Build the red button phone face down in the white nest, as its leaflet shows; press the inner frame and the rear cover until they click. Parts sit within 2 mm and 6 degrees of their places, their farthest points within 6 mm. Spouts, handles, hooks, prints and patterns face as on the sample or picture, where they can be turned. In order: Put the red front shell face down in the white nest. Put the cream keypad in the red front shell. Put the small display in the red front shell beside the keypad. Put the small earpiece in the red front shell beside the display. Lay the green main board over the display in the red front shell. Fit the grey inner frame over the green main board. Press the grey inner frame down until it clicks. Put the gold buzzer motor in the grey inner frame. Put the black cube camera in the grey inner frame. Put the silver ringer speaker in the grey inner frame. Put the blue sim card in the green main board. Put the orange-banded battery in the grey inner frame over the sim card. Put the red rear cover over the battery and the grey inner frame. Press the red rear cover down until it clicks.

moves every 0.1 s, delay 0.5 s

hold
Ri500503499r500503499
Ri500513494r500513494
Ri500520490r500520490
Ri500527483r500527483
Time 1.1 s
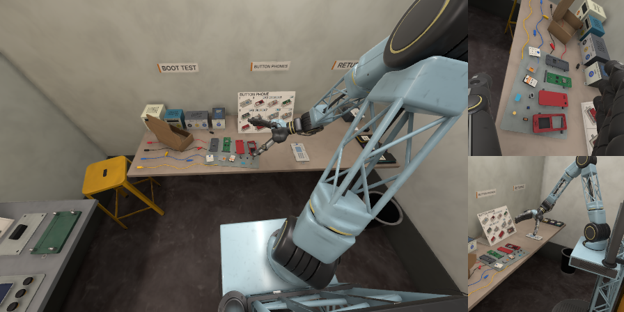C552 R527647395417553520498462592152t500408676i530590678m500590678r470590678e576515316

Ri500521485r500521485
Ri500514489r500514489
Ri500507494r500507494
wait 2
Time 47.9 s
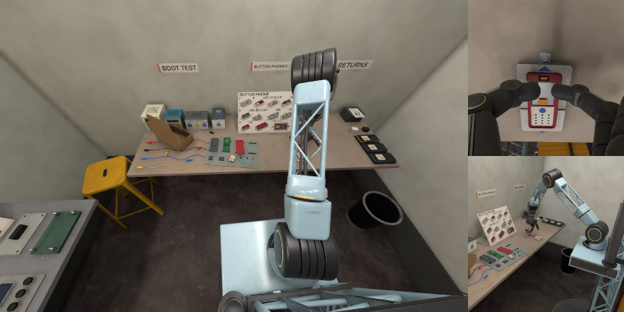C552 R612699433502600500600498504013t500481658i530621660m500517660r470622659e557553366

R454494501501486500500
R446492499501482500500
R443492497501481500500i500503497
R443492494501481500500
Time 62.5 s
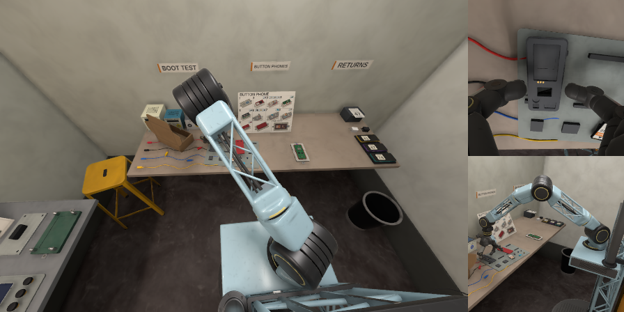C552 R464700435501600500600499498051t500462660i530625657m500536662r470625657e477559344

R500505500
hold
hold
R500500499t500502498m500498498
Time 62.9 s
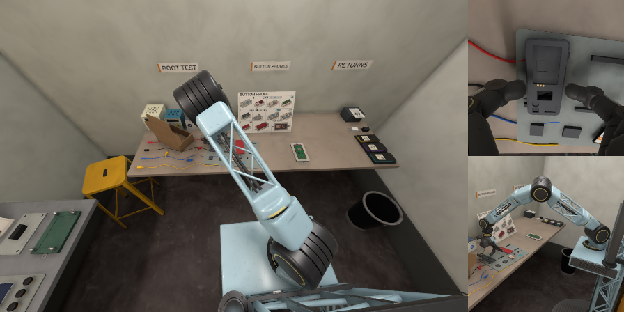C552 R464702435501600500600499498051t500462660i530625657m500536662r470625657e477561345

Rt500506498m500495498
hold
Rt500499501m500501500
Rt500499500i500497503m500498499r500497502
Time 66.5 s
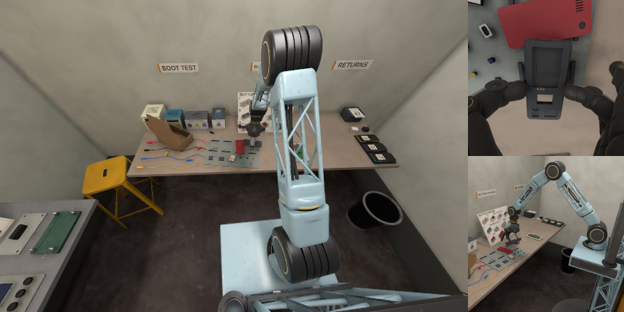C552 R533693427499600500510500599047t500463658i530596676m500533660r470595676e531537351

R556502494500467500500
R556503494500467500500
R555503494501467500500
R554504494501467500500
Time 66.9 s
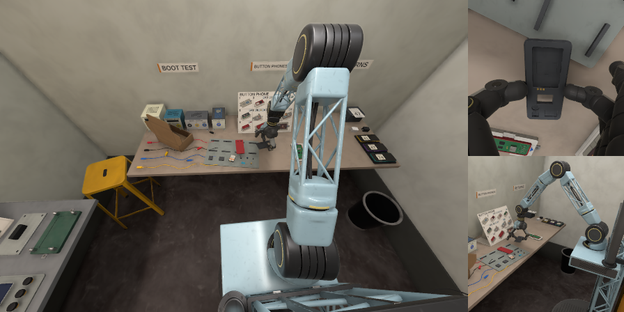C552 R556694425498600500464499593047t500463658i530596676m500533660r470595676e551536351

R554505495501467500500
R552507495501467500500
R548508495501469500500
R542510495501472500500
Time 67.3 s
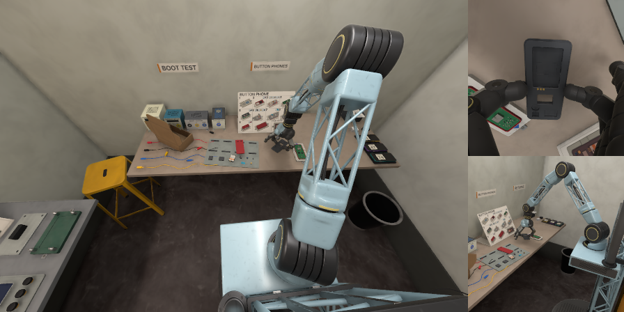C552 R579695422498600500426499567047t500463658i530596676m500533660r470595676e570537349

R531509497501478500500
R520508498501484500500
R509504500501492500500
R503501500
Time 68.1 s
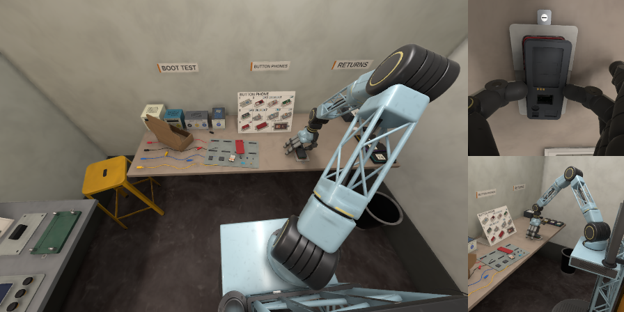C552 R612701419497600500400497497047t500463658i530596676m500533660r470595676e602545342

hold
R499502500500500499500
R500504500499500499500
R500506500499500499500
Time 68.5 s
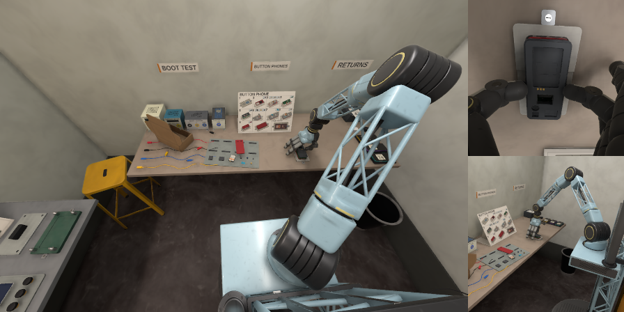C552 R613701419497600500400497496047t500463658i530596676m500533660r470595676e603546342

R500507500
R500506500
R500504500t500504499i500499500m500494498
R500503500t500501500m500498500
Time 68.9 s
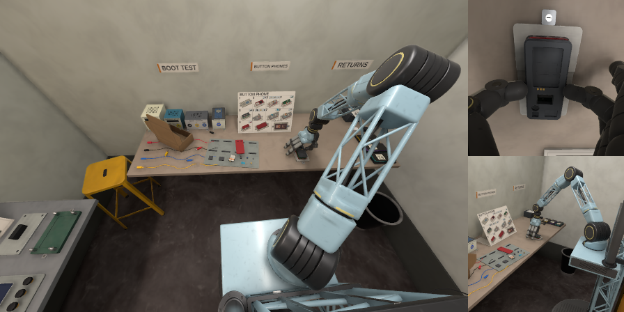C552 R612701419498600500400498496047t500463658i530596676m500533660r470595676e603546342

Rt500500501i500501500m500500501
R500501500t500499501i500501500m500501501
R500499500t500499502
R500497500
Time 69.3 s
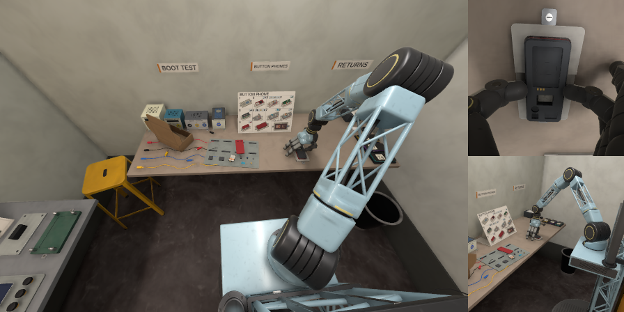C552 R613703419498600500400498496047t500463658i530596676m500533660r470595676e603547344

R500496500t500501500i500528481m500499500r500529481
Rt500503499i500526483m500496499r500527483
R499499501t500505498i500513492m500493498r500514492
Rt500503499i500509493m500498500r500509493
R499500502t500505499m500497501
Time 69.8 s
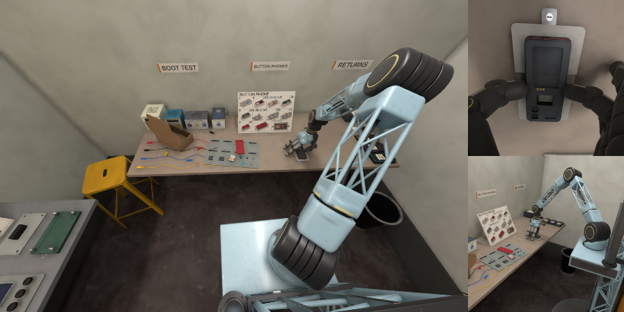C552 R613703419498600500400498496048t500463659i530596676m500534660r470595676e603547344

Rt500507500m500496501
R500500502
Rm500496500
R500500502t500499500m500499500
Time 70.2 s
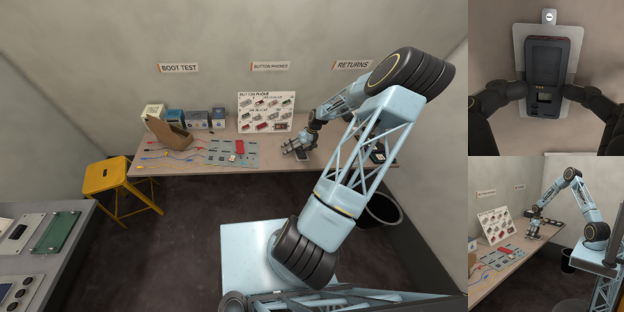C552 R613702419498600500400498496043t500464659i530619662m500531659r470619661e602547344

R500502501t500501499i500499501m500496499r500498502
R500504500t500503498i500495504m500493497r500493506
R500507500t500504498i500491507m500492497
R500509500i500492506r500492506
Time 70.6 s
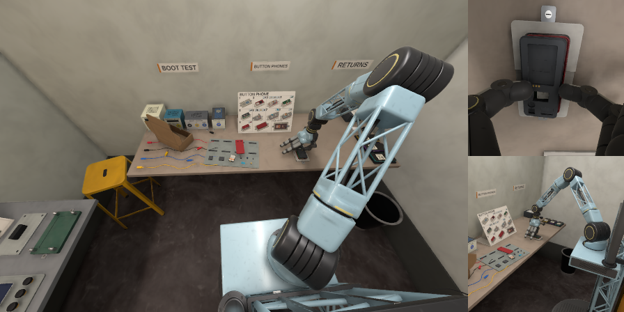C552 R612702420498600499400498496033t500471658i530624658m500527660r470624657e602547344

R501511500i500492506r500492506
R501513499i500492505r500492506
R501514499i500492505r500492505
R500515499t500499503i500492505m500496501r500492505
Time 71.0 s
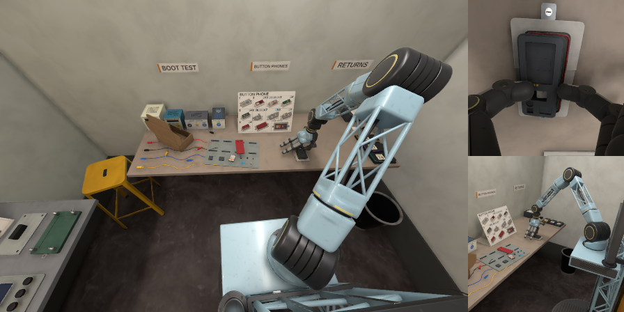C552 R612703421498600500400498496029t500472657i530622659m500525659r470622659e602547345

Ri500494504r500495503
Ri500497502
R500509499t500498504i500504497m500497502r500504498
R500504499t500497505i500514490m500500503r500513491
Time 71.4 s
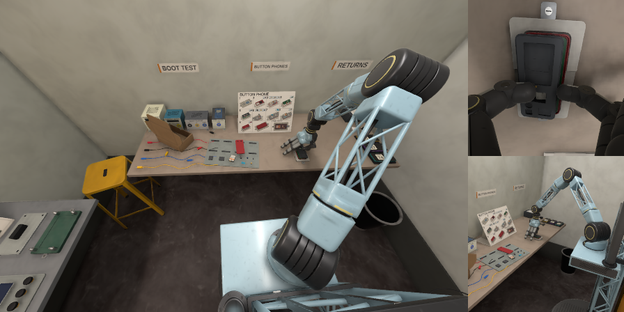C552 R613704421499600500400499496026t500475654i530612667m500524657r470612667e603548346

R500499499t500496504i500516489m500503503r500515489
R500493499t500496504i500514490r500513490
R500487500t500495504i500509493m500503502r500509493
R500482500t500497502
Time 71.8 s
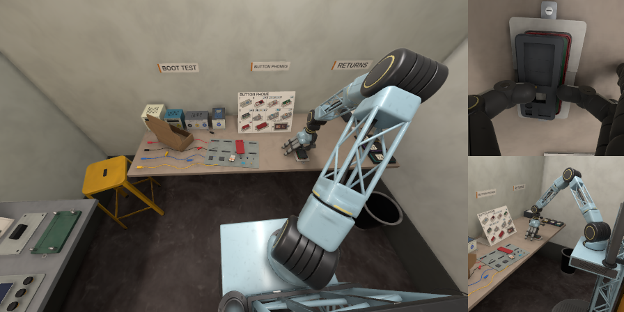C552 R613704421499600500400499496026t500475653i530604672m500524657r470605671e602548346

R500487500t500499500
Rr500501499
Ri500501499
hold
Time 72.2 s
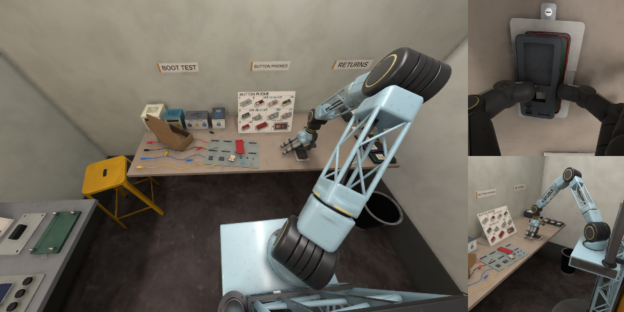C552 R612703420499600500400499496030t500473656i530620661m500526660r470620661e602547344

Rt500499500m500501499
R502501500500500501500t500495500m500505499
R504502499500500503500t500492502m500508501
R505503499500500504500t500492504m500508504
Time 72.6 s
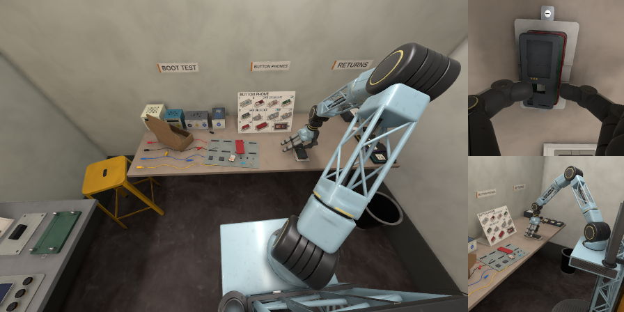C552 R612698421498600500400498496034t500470658i530624658m500527661r470624658e602544342

R504503499500500505500t500494504
R504504499499500505500
R504504499499500505500
R504503499500500505500
R503502499
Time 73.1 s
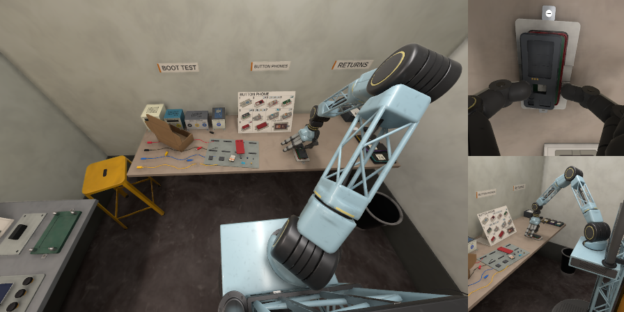C552 R613698420497600499400497496041t500467658i530625657m500531660r470623658e603545342

R503502499500500502500
hold
hold
hold
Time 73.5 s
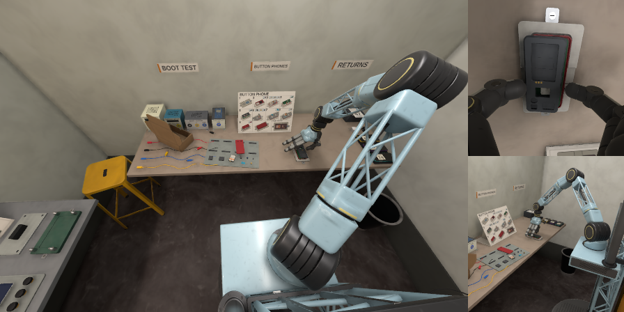C552 R615700420490599498401490496052t500461662i530625657m500537664r470623658e609548340

R499503499t500501498m500499498
R499507499
R498508499m500500499
R499506500
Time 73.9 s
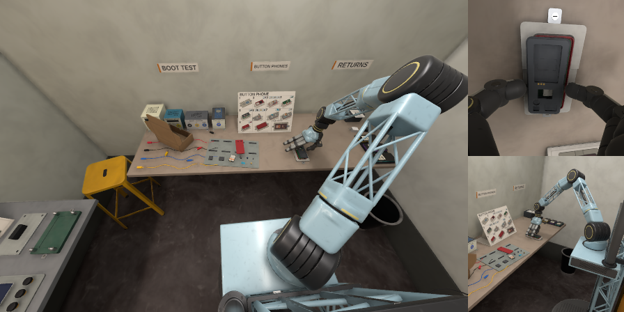C552 R616700420486599498401486496053t500461662i530625657m500537664r470623658e613550339

R499503500
hold
Rt500501499m500498498
Rt500504498m500495498
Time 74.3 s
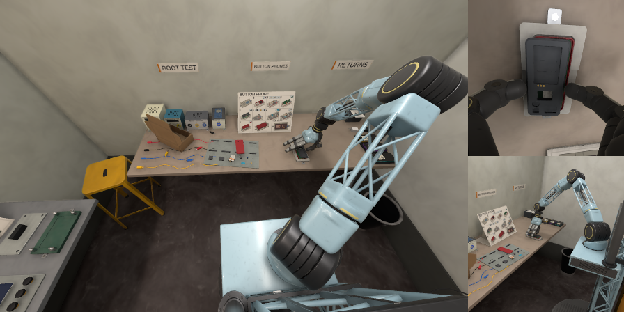C552 R615701420486599498401486496051t500461661i530625657m500536663r470623658e613551340

hold
Rt500504499m500496499
Rt500500501i500499501r500501499
Rt500501500i500496504m500494497r500499501
Rt500503500i500493506m500491497r500495504
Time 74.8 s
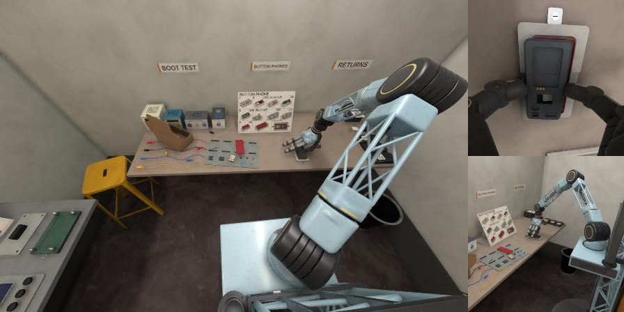C552 R615703420486599499401486496050t500462659i530625657m500535662r470623658e613552341

R500499500t500505499i500493506r500492507
R500497500t500505498i500492506r500492507
R500494500t500506497i500492506r500492506
R500491500i500492506r500493505
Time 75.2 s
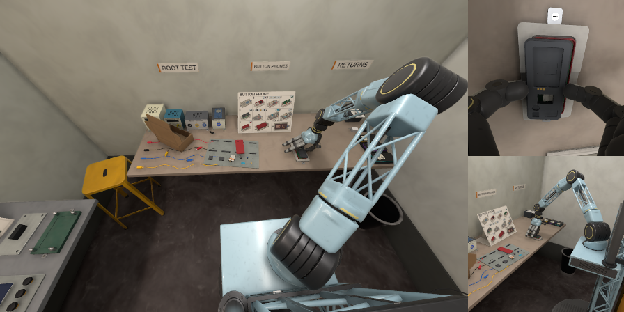C552 R615703420486599499401486496046t500464659i530625657m500533661r470623659e613552341

R500489500i500492505
R500488500i500492505r500499500
R500491500
Ri500494504m500491497
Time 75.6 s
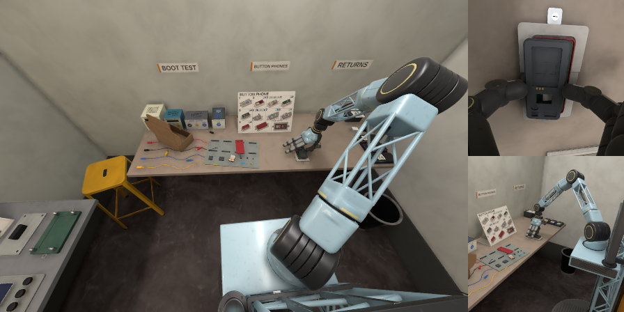C552 R615703420486599499401486496046t500463660i530617664m500532660r470616664e613551340

hold
hold
R497503499500500496500i500500499
R495506499500500493500
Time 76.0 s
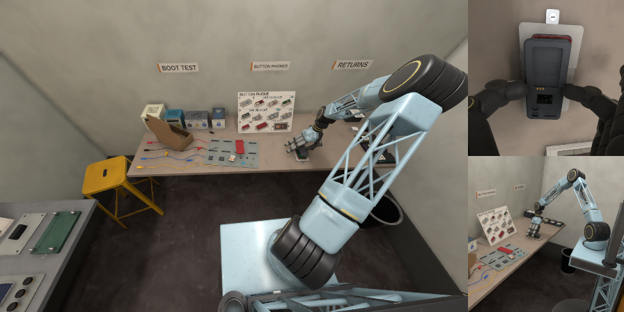C552 R615699420487599499401486496046t500463659i530607671m500533661r470606672e612549339

R492508500500500491500i500500499r500506496
R495506499499500491500i500496502
R497504499i500494503
R498501500
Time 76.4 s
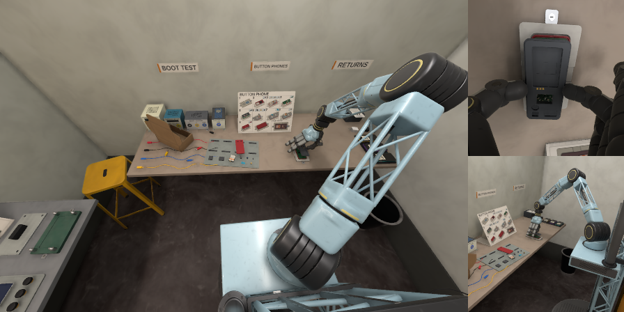C552 R615698420486599499401486496046t500463659i530602674m500533661r470602674e612549338

hold
hold
R499502500501500499500
R500504500
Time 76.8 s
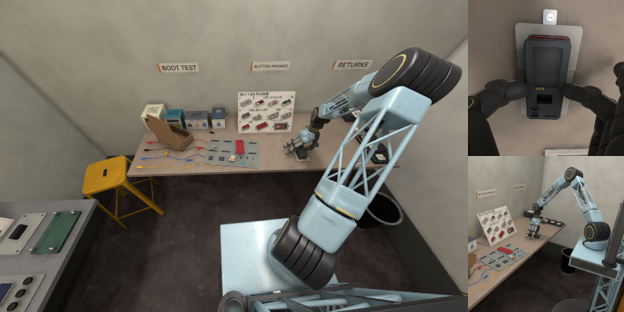C552 R613701419497600498400497496046t500463659i530600674m500533661r470603674e603546343

R500506500
R500506500
R500505500
R500503500
